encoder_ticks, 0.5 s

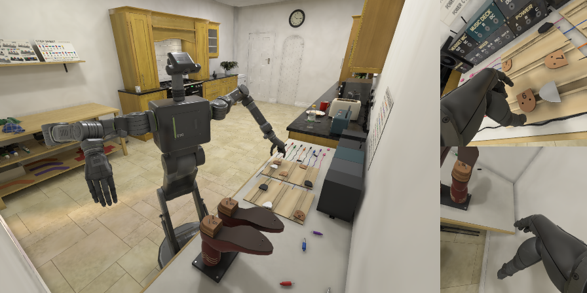R joints 98 108 -82 136 -98 71 -150, 298 -397 327, 0 0 -100, 100 1 0, 96, tips 15 -12 123, 21 106 124, 4 106 125, -13 107 122, -28 104 102. L joints 73 124 -123 102 36 -8 63, 112 661 77, 1 1 -100, -80 -59 -1, 47, tips 15 -4 124, 15 -89 125, 6 -44 74, -10 -41 66, -22 -39 59. Torso joints 396. Base. Camera 987 -370 778, -76 47 -44, 53 85 0
3169,3273,1119,3597,936,2851,342,96,15,-12,123,21,106,124,4,106,125,-13,107,122,-28,104,102,2878,3457,647,3206,2460,1954,2768,47,15,-4,124,15,-89,125,6,-44,74,-10,-41,66,-22,-39,59,396,0,0,2048

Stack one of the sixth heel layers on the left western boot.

3169,3273,1119,3597,936,2851,342,96,15,-12,123,21,106,124,4,106,125,-13,107,122,-28,104,102,2884,3455,647,3209,2459,1946,2769,47,15,-5,124,15,-89,125,6,-43,73,-10,-41,66,-21,-39,59,396,0,0,2048
